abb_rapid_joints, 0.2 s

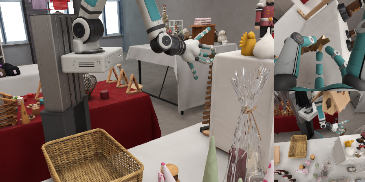R joints 18 25 133 120 61 -71, 610 25 388, 78 55 -29, 57 -82 0, 31, tips 0 -24 146, 113 -37 129, 14 19 147, -14 19 147, -109 -35 132. Torso joints 815. Camera 521 -1083 558, -21 94 -29, 98 20 -4
MoveAbsJ [17.7,25.2,133.4,119.7,61.0,-70.7], vmax, fine, tool0;
g_MoveTo 30.8;
Set_thumb [0.0,-23.8,146.4];
Set_index [113.0,-36.8,128.9];
Set_middle [13.7,18.8,146.8];
Set_ring [-13.8,18.6,146.7];
Set_little [-109.4,-35.3,132.4];
Set_torso [814.8];

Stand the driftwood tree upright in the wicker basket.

MoveAbsJ [16.2,26.5,131.8,121.0,60.4,-70.7], vmax, fine, tool0;
g_MoveTo 21.3;
Set_thumb [0.0,-18.8,146.4];
Set_index [112.8,-36.3,129.1];
Set_middle [10.7,14.7,146.9];
Set_ring [-10.8,14.6,146.7];
Set_little [-113.7,-36.9,127.9];
